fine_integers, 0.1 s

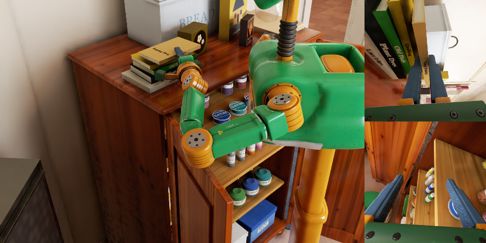R 74 -265 1026, 71 50 -49, 68 -68 29, 80. L 347 -166 1294, 26 -96 -3, 4 -2 100, 11. Camera 254 989 1814, 6 -83 -56, -100 -6 -3
7439,-26463,102635,-23068,-11945,-15111,8000,34659,-16562,129399,15836,2375,1790,1135

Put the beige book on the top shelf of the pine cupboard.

7392,-26467,102635,-23067,-11960,-15132,8000,30642,-15840,131186,16615,3073,2140,0
